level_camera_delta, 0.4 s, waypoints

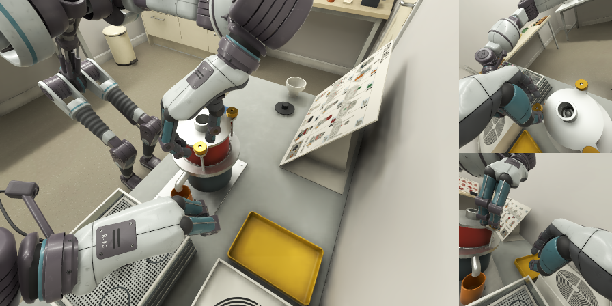R -63 360 135, 36 87 32, 89 -43 16, 15, tips 21 40 153, 30 76 154, 6 75 154. L -64 310 286, -3 100 0, 86 2 50, 36, tips 21 -29 153, 33 -86 154, 9 -86 155. Base. Camera 540, 0 77 63, 100 -1 0

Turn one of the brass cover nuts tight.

R500500500500500500501t500500500i500500500m500500500 L506511499500451497501t500500500i500500501m500500500 B500500499
